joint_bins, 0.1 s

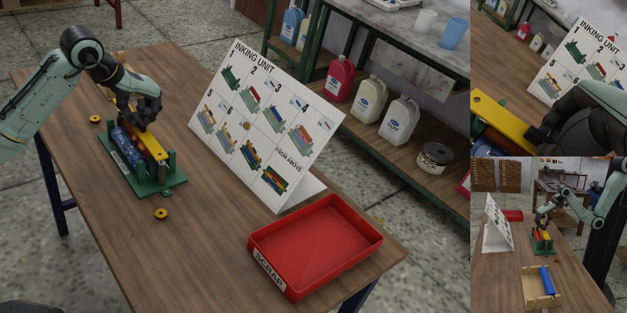R joints 48 8 125 1 -96 -1, 429 -348 137, 0 0 -100, 69 -72 0, 8, tips 20 42 148, 30 69 150, 9 69 149, -14 52 67. Torso joints 704. Camera -377 -648 776, 75 4 -66, 16 -98 12

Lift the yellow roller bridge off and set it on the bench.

128 120 139 128 126 128 0 128 128 128 128 128 128 128 128 128 128 128 128 128
